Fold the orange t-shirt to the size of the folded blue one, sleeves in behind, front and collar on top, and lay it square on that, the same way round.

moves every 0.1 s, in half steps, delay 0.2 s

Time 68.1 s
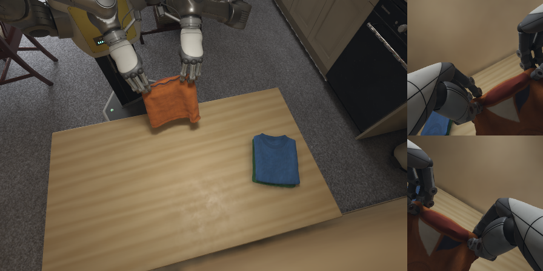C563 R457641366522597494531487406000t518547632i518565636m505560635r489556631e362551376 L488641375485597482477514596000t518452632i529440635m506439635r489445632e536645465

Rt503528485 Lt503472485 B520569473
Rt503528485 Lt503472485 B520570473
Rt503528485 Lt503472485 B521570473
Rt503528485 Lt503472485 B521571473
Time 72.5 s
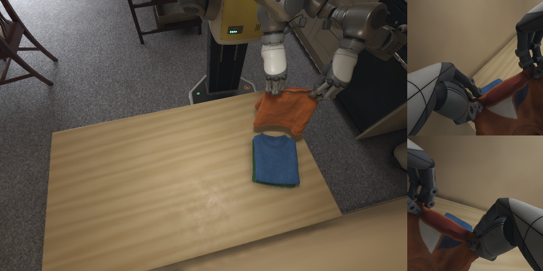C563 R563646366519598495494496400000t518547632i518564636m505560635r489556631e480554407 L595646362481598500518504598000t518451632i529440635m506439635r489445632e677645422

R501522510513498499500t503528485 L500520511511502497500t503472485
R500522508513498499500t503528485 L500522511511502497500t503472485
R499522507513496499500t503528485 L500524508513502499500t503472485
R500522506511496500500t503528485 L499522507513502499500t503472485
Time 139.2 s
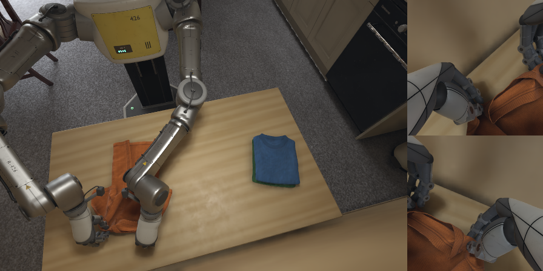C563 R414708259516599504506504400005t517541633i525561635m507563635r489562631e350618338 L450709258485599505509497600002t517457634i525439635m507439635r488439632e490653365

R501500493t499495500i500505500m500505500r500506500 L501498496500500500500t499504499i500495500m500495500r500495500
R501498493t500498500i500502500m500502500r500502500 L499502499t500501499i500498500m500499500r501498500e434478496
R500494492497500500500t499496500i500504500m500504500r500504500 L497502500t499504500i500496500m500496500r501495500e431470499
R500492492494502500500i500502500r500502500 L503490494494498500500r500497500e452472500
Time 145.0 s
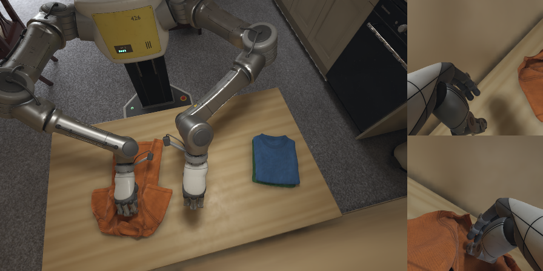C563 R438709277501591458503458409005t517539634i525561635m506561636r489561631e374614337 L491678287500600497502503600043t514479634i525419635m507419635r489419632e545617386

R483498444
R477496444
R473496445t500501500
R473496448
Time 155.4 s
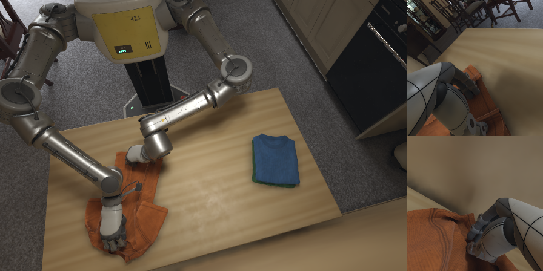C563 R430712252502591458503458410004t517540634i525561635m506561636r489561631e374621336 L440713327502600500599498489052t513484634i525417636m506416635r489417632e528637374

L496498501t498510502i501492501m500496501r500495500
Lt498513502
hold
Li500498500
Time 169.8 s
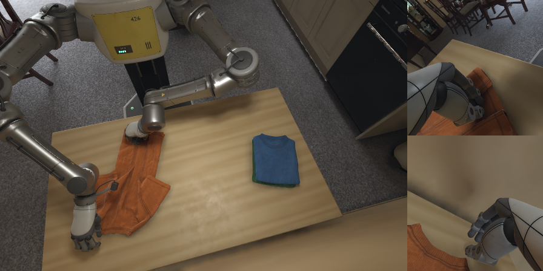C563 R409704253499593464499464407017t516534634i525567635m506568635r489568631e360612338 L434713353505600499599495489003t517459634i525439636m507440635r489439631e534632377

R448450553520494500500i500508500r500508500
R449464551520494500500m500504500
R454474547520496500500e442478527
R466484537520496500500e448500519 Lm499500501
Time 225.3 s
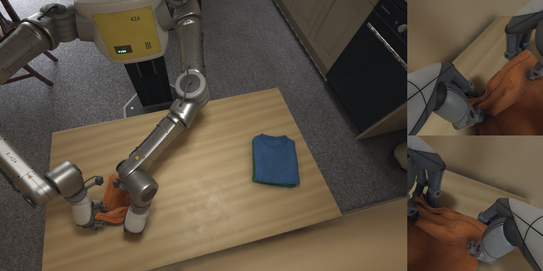C563 R410712274518597514497515401007t518544632i525566635m506569635r489563631e344614341 L439712270486597518521485597006t516466635i525443636m507443637r489449632e493644364

Rt501512495 Lt503475491m499510495
Rt501512495 Lt503475491
Rt501512495 Lt503475491
Rt501512495 Lt503475491
Rt501512495 Lt503475491
Rt501512495 Lt503475491
Rt501512495 Lt503475491
R500494503t501512496 L501496504t503475491
R501484504t501512496 L500488506t503475491
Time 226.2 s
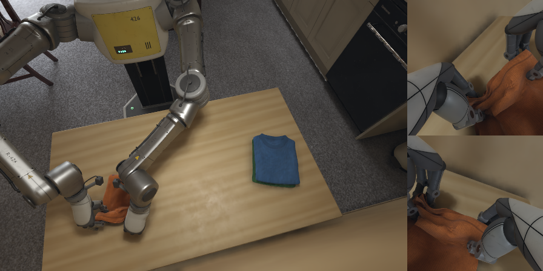C563 R410712274518597514497515401007t518544632i525566635m506568635r489563631e344614341 L439712270486597518521485597006t516466635i525444636m506443637r489449632e493644364

R503476506t501513495 L501478507t503475491
R503470506497500500500t501513495 L503470508t503475491
R503468508t501513495 L503466511497500500500t503475492
R501468513496500501500t501513495e501476504 L500466514496500501500t503475492
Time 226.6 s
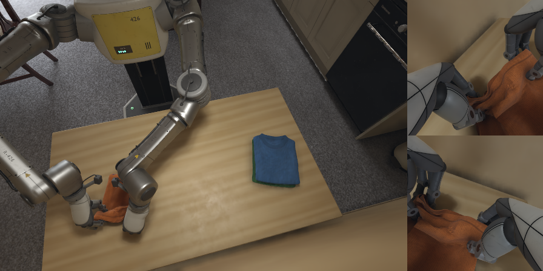C563 R410709274518597514497515401006t518544632i525565635m506568635r489563631e343613341 L439710270486597518521485597006t516466635i525444636m506443636r489449632e494642364

R503466517496500501500t501513495e503472506 L503466517496500501500t503475492
R503466520497500500500t501513495 L504466521496500501500t503475491
R504466521497500500500t501513495 L506468523496498501500t503474491i497515494
R503466523497500500500t501513495 L504468521t503474491
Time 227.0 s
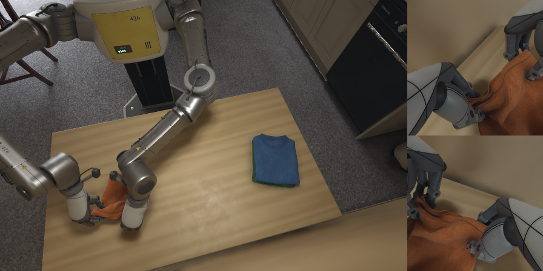C563 R410702276518598511497512401006t518544632i525565635m506568635r489563631e343606343 L440703273486598515521488597006t516466635i525444636m506443636r489449632e500638364

R503470523497502500500t501513495 L503468523499500501500t503475491
R503470523496502501500t501513495 L502468524499500501500t503474491i497514494
R504472524t501513495 L504472524497500500500t503474491
R504474524497500500500t501512495 L506474523497500500500t503474491
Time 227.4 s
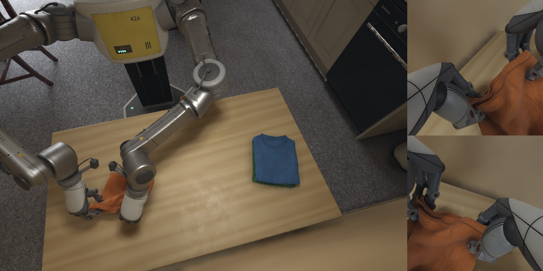C563 R411696281518598508496509400006t518544632i525565635m506568635r489563631e341600345 L440696277485598513521491597005t516466635i525444636m506443637r489449632e507634366

R502478521t501512495 L504476521499500501500t503474491
R503480520t501513495 L503480520499500501500t503475491e513488504
R504484516t501513495 L503486517t503475491e508492503
Rt501512495 Lt503474491e500494500
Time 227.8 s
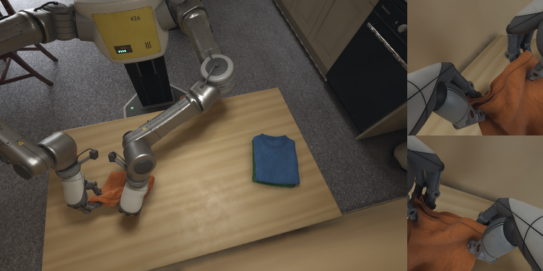C563 R411691285518598506496507400006t518544632i525565635m506568635r489563631e339595348 L441691281485598510520493598005t516466635i526445636m506443637r489449632e513631367

R501496504499500501500t501512495 Lt503474492
Rt501513495 L501498501t503475492
Rt501513495 Lt503474491
Rt501512495 Lt503474491
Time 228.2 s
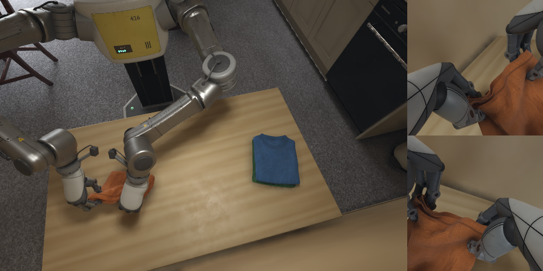C563 R411689286517598506496507400006t518544632i525565635m506568635r489563631e339594348 L441690282485598510520493598005t516466635i527445636m506443637r489449632e515628368

Rt501512495 Lt503474491
Rt501512495 Lt503474491
R501492507t501513495 L501492507t503474491
R503484514t501513495 L503484514t503474491
R504478521t501512495 L504478521t503474491
R504476524t501512495 L504476524t503474491
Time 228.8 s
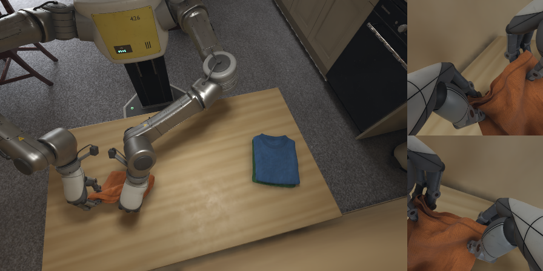C563 R411689287517598506496507400006t518544632i525565635m506568635r489563631e339593349 L441689283485598510520493598005t516466635i527445636m506443637r489449632e515628368

R504472524t501512495 L504472524t503474491
R506470525t501513495 L504470527t503474491
R506470528t501513495 L506468528t503474491
R506466528t501512495 L506466528t503474491
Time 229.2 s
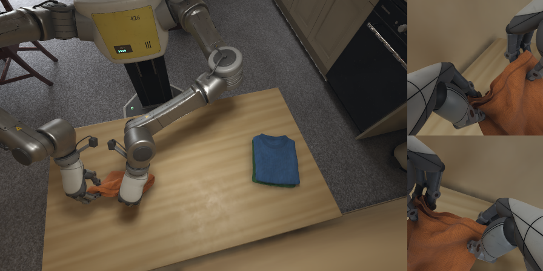C563 R412683292518598506496506400006t518544632i525565635m506568635r489563631e337590351 L441684288485598510520493598005t516466635i527445636m506443637r489449632e519625370

R507464530t501512495e499478513 L507464530t503474491
R509460531t501512495e500478514 L509460531t503474491
R509460531503498500500t501513495e496482513 L509458531t503474491
R510458530t501513495 L509458531503500500500t503474491
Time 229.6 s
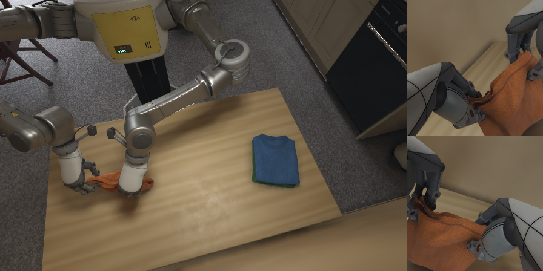C563 R413676297518598506496506400006t518544632i525565635m506568635r489563631e336585354 L443676294485598510520493598005t516466635i527445636m506443637r489449632e524621372

R513458524503498500500t501512495 L513458527t503474491
R517458520503498500500t501512495 L516458521504500499500t503474491
R524458515506496500500t501513495 L526458517506498500500t503474491
R533460510506496500500t501513495 L533458513506498500500t503474491
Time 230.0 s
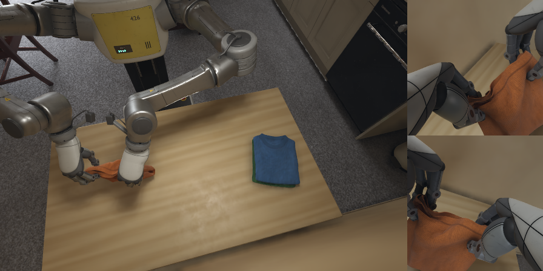C563 R415667303518598508497508400006t518544632i525565635m506568635r489563631e334580358 L445668300485598511520492598005t516466635i527445636m506443637r489449632e528615375

R540464505506496500500t501513495 L540464508507498499500t503474491
R542470503506496500500t501513495 L541470504507498499500t503474491e514482514
R540478497506496500500t501513495 L541478501506498500500t503474491e513484513
R540484494504496499500t501513495 L540484500504498499500t503474491
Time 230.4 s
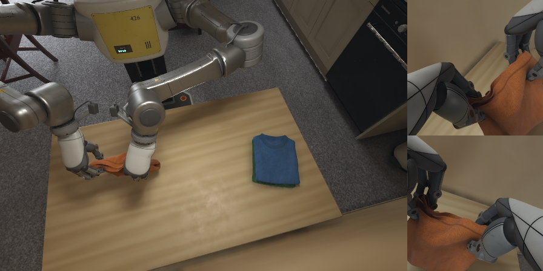C563 R423659305517598512500512401006t518544632i525565635m506568635r489563631e337578358 L452660302485598515518487598005t516466635i527445636m506443637r489449632e532610379

R540488494503496500500t501513495 L541488498t503474491
R541490493t501513495 L541490496503498500500t503474491
R541492493501496499500t501513495 L541492496503496500500t503474491
R537492491t501513495e537506486 L540492494t503474491
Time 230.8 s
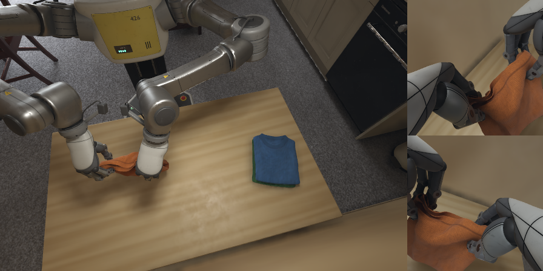C563 R432656303517597516503516401006t518544632i525565635m506568635r489563631e344578355 L461657301485597518517485597005t516466635i527445636m506443637r489449632e535607382

R535494490501498499500t501513495e538504487 L535494493501498499500t503474491
R534494491500498500500t501513495e537510486 L534494494t503474491
R530498490500498500500t501513495e531514486 L532496493500498500500t503474491
R527498490t501513495 L527496493500498500500t503474491
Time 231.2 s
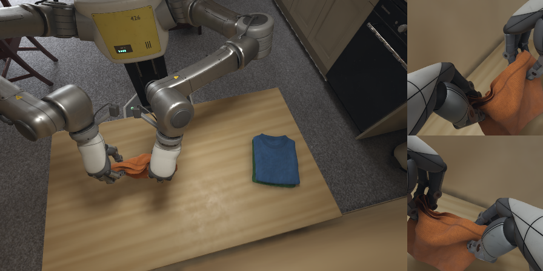C563 R440655301517597518505517402006t518544632i525565635m506568635r489563631e352579353 L470655299485597519515483597005t516466635i527445636m506443637r489449632e538607384

R518496493499498499500t501513495 L517496494t503474491
Rt501513495 Lt503474491
Rt501513495 Lt503474491
R499498504t501513495 Lt503474491
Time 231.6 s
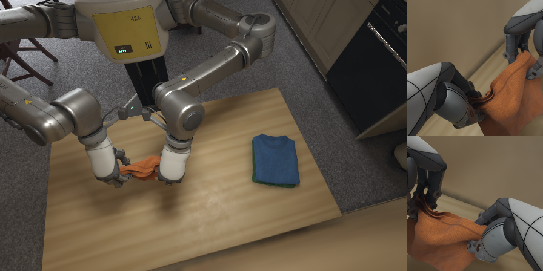C563 R445655299516597518507517402006t518544632i525565635m506568635r489563631e357580351 L475655297485597519514483598005t516466635i527445636m506443637r489449632e540607385

Rt501513495 Lt503474491
Rt501513495 Lt503474491
R499498501t501513495 Lt503474491
Rt501513495r500499500 L497500503t503474491
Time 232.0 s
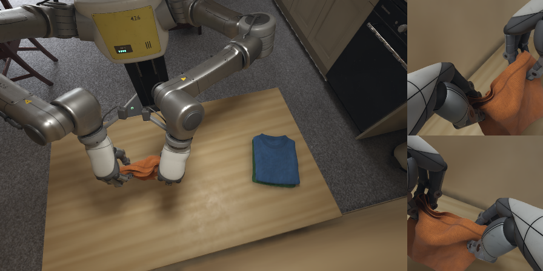C563 R445655299517597518507517402006t518544632i525565635m506568635r489563631e357580351 L475655298485597519514483598005t516466635i527445636m506443637r489449632e540607385

Rt501513495 Lt503474491
R499498501t501513495 L499498501t503474491
Rt501513495 Lt503474491
Rt501513495 Lt503474491
Rt501513495 Lt503474491
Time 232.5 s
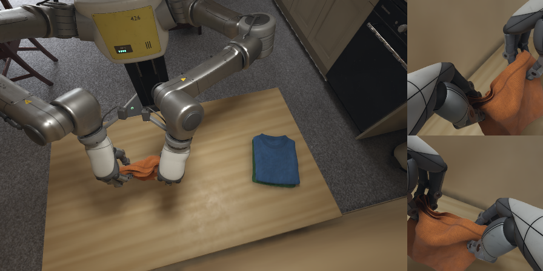C563 R445655299517597518507517402006t518544632i525565635m506568635r489562631e357580351 L474655298485597519514483598005t516466635i527445636m506443637r489449632e540607385

Rt501513495m500494498 Lt503474491
Rt501513495 Lt503474491
Rt501513495 Lt503474491
Rt501513495i498491497 Lt503474491
